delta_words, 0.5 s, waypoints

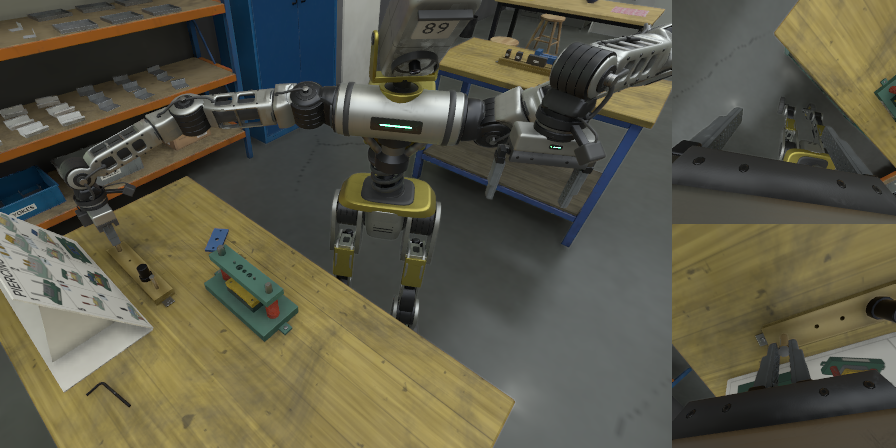R -585 707 717, 0 100 0, 68 0 -73, 15. L 333 387 509, 0 100 0, -98 0 18, 110. Base. Camera 776, 1 67 74, 100 -1 0

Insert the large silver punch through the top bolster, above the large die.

R up 7 ccw 60 close 15 L right 1 tipaway 0 B500500500
